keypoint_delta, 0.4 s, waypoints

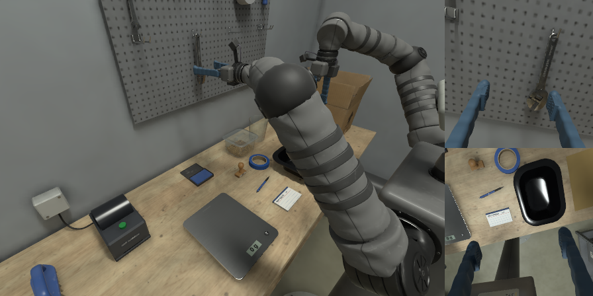R 350 306 739, 0 100 0, 77 0 64, 124. L -60 190 841, -73 5 68, 68 -2 73, 94. Camera 1612, 0 56 83, 100 0 0

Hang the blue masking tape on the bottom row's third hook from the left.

R500500500500500500500500500 L496490439523521522481522477
